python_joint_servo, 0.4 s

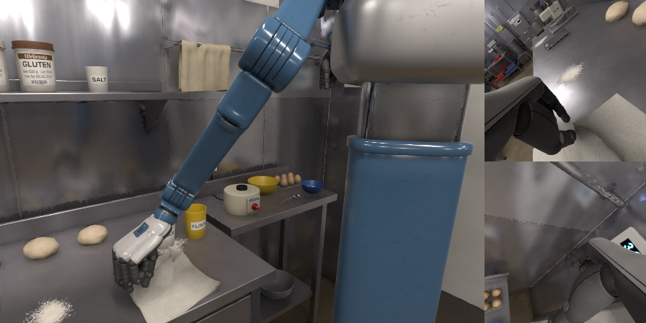R joints 74 13 -75 92 -141 91 -108, 781 106 1455, 0 0 -100, 100 0 0, 136, tips 21 -15 175, 30 148 177, 6 149 178, -18 150 173, -40 147 146. L joints -63 10 33 81 2 -45 119, -287 703 920, 0 1 -100, 71 -70 -1, 7, tips 21 -46 177, 22 -86 178, 9 -62 105, -14 -57 94, -30 -56 84. Torso joints 846. Camera -953 330 1446, 96 13 -24, 13 -99 1
right.servo_j([1.295, 0.220, -1.313, 1.609, -2.461, 1.586, -1.884])
right.gripper.move(0.136)
right.move_thumb(0.021, -0.015, 0.175)
right.move_index(0.030, 0.148, 0.177)
right.move_middle(0.006, 0.149, 0.178)
right.move_ring(-0.018, 0.150, 0.173)
right.move_little(-0.040, 0.147, 0.146)
left.servo_j([-1.092, 0.166, 0.579, 1.415, 0.027, -0.781, 2.076])
left.gripper.move(0.007)
left.move_thumb(0.021, -0.046, 0.177)
left.move_index(0.022, -0.086, 0.178)
left.move_middle(0.009, -0.062, 0.105)
left.move_ring(-0.014, -0.057, 0.094)
left.move_little(-0.030, -0.056, 0.084)
torso.move(0.846)

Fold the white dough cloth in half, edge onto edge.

right.servo_j([1.295, 0.221, -1.313, 1.610, -2.461, 1.586, -1.884])
left.servo_j([-1.165, 0.144, 0.610, 1.513, 0.054, -0.779, 2.026])
left.gripper.move(0.013)
left.move_thumb(0.022, -0.042, 0.177)
left.move_index(0.022, -0.091, 0.178)
left.move_ring(-0.014, -0.057, 0.093)
left.move_little(-0.029, -0.056, 0.084)
